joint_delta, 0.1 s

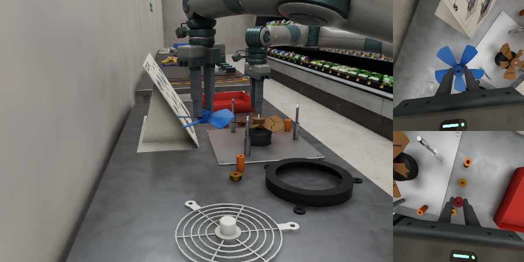R joints 94 41 -91 103 -86 91 -149, 603 -212 881, 0 0 -100, 52 -86 -1, 29. L joints 111 28 -106 79 -71 88 22, 694 180 975, 0 0 -100, -45 -89 0, 33. Torso joints 592. Camera 469 959 1189, 29 -90 -32, -96 -29 -3

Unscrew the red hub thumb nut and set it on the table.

R470520487500467477515471 L500500500500500500500490
